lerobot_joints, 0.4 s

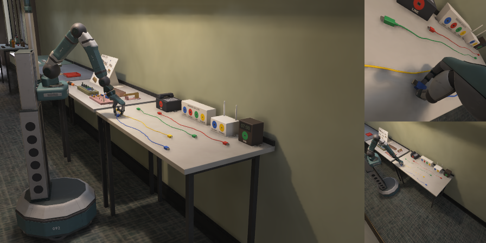R joints 28 34 126 -9 -4, 466 -205 16, -16 3 -99, 90 -42 -16, 7, tips 15 31 124, 16 61 124, 6 44 66. Torso joints 659. Base. Camera 229 -2611 683, 26 92 -29, 96 -27 0
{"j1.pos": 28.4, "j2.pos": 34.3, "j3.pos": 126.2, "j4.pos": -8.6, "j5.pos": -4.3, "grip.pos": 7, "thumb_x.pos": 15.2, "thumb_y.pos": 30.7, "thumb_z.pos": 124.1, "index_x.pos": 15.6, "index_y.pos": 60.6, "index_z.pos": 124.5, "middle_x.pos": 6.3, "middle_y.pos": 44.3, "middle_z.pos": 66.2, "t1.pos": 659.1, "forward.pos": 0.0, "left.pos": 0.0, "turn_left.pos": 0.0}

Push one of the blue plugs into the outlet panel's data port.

{"j1.pos": 29.8, "j2.pos": 35.1, "j3.pos": 125.7, "j4.pos": -9.3, "j5.pos": 12.0, "grip.pos": 0, "thumb_x.pos": 15.6, "thumb_y.pos": 34.4, "thumb_z.pos": 123.0, "index_x.pos": 15.7, "index_y.pos": 59.6, "index_z.pos": 124.3, "middle_x.pos": 6.2, "middle_y.pos": 44.4, "middle_z.pos": 66.3, "t1.pos": 659.0, "forward.pos": 0.0, "left.pos": 0.0, "turn_left.pos": 0.0}
